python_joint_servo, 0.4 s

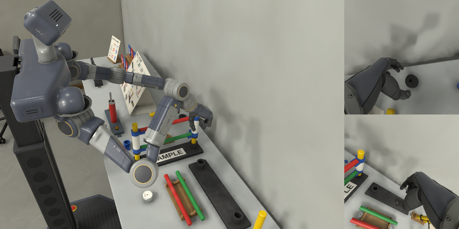R joints 46 68 -45 98 47 -102 24, 541 -271 343, 0 0 -100, 100 -1 0, 17, tips 15 24 124, 15 70 125, 6 44 74, -10 40 66, -22 39 59. L joints 20 65 -78 46 31 -61 64, 698 217 79, -1 0 -100, -89 -46 1, 65, tips 15 -7 124, 24 -87 125, 6 -87 125, -10 -40 66, -21 -39 60. Torso joints 601. Base. Camera 111 -999 1012, 32 75 -59, 93 -38 2
right.servo_j([0.796, 1.187, -0.783, 1.709, 0.816, -1.779, 0.419])
right.gripper.move(0.017)
right.move_thumb(0.015, 0.024, 0.124)
right.move_index(0.015, 0.070, 0.125)
right.move_middle(0.006, 0.044, 0.074)
right.move_ring(-0.010, 0.040, 0.066)
right.move_little(-0.022, 0.039, 0.059)
left.servo_j([0.349, 1.130, -1.362, 0.796, 0.536, -1.061, 1.116])
left.gripper.move(0.065)
left.move_thumb(0.015, -0.007, 0.124)
left.move_index(0.024, -0.087, 0.125)
left.move_middle(0.006, -0.087, 0.125)
left.move_ring(-0.010, -0.040, 0.066)
left.move_little(-0.021, -0.039, 0.060)
torso.move(0.601)
base.move(0.000, 0.000, 0.000)

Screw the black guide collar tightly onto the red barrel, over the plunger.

right.move_thumb(0.015, 0.024, 0.125)
right.move_index(0.015, 0.069, 0.125)
left.servo_j([0.283, 1.093, -1.352, 0.670, 0.501, -0.984, 1.161])
left.gripper.move(0.066)
left.move_thumb(0.015, -0.005, 0.124)
left.move_index(0.024, -0.088, 0.125)
left.move_middle(0.006, -0.088, 0.125)
